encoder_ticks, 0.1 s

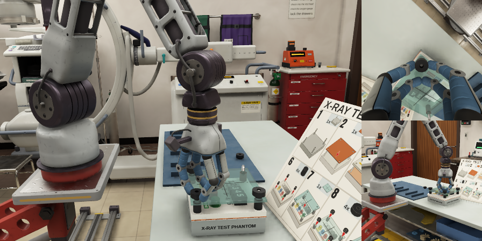R joints 32 19 131 0 31 -161, 614 -213 100, 0 0 -100, -61 79 0, 21, tips 18 -18 146, 18 18 146, -18 6 142, -18 -7 142. Torso joints 425. Base. Camera 540 -774 405, 5 96 -26, 100 -6 -3
2416,2260,3534,2053,2397,221,21,18,-18,146,18,18,146,-18,6,142,-18,-7,142,425,0,0,2048

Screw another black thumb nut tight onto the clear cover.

2424,2266,3521,2051,2404,549,6,19,-7,142,18,3,140,-18,3,141,-18,-4,141,425,0,0,2048
